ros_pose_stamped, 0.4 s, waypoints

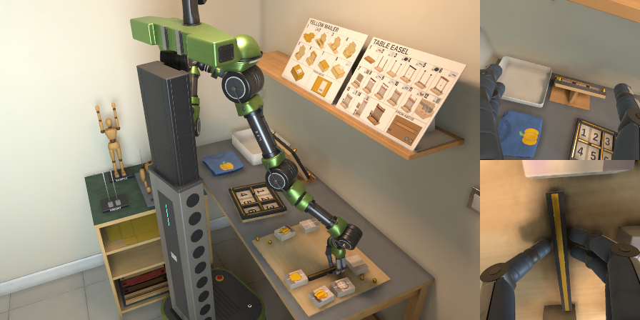R 263 -561 27, 0 0 -100, -30 -95 0, 22, tips 0 -20 145, 12 19 147, -12 19 146. L 474 322 581, 81 -18 -55, -14 -98 11, 126, tips 0 75 145, 12 -74 147, -12 -74 147. Base. Camera -790 -1274 1268, 54 67 -50, 77 -64 -3
right_pose: {position: {x: 0.2631, y: -0.5606, z: 0.0266}, orientation: {x: 0.988, y: -0.153, z: 0.000, w: 0.000}}
right_gripper: {position: 0.0216}
right_thumb: {thumb_x: 0.0000, thumb_y: -0.0198, thumb_z: 0.1454}
right_index: {index_x: 0.0115, index_y: 0.0190, index_z: 0.1469}
right_middle: {middle_x: -0.0115, middle_y: 0.0189, middle_z: 0.1463}
left_pose: {position: {x: 0.4744, y: 0.3222, z: 0.5808}, orientation: {x: 0.880, y: -0.038, z: 0.467, w: 0.082}}
left_gripper: {position: 0.1261}
left_thumb: {thumb_x: 0.0000, thumb_y: 0.0752, thumb_z: 0.1454}
left_index: {index_x: 0.0115, index_y: -0.0741, index_z: 0.1465}
left_middle: {middle_x: -0.0115, middle_y: -0.0741, middle_z: 0.1465}
base: {forward: 0.0000, left: 0.0000, turn_left: 0.000}

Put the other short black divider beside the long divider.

right_pose: {position: {x: 0.2631, y: -0.5607, z: 0.0265}, orientation: {x: 0.988, y: -0.153, z: 0.000, w: 0.000}}
right_gripper: {position: 0.0085}
right_thumb: {thumb_x: 0.0000, thumb_y: -0.0120, thumb_z: 0.1454}
right_index: {index_x: 0.0115, index_y: 0.0100, index_z: 0.1460}
right_middle: {middle_x: -0.0115, middle_y: 0.0131, middle_z: 0.1463}
left_pose: {position: {x: 0.4744, y: 0.3224, z: 0.5807}, orientation: {x: 0.879, y: -0.038, z: 0.467, w: 0.082}}
base: {forward: 0.0001, left: 0.0000, turn_left: 0.000}
